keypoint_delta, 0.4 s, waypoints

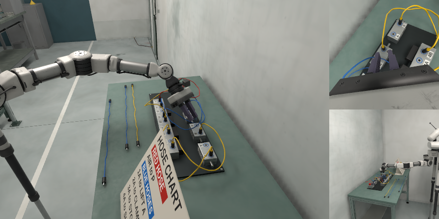R 108 535 758, 50 72 -48, -64 -7 -76, 23. Base. Camera 648, -1 55 84, 100 2 0

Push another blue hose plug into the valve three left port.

R494429471446549576470549562 B500500500
